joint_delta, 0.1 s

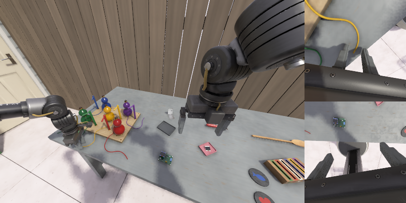R joints 155 17 -122 128 -44 43 -159, 364 -130 315, 0 0 -100, 0 -100 0, 110. L joints 107 61 -126 108 -68 1 60, 451 451 28, 0 0 -100, -97 -26 0, 30. Torso joints 669. Camera 138 7 582, 81 6 -58, 7 -100 0

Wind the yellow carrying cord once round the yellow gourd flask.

L497501499499503498499500
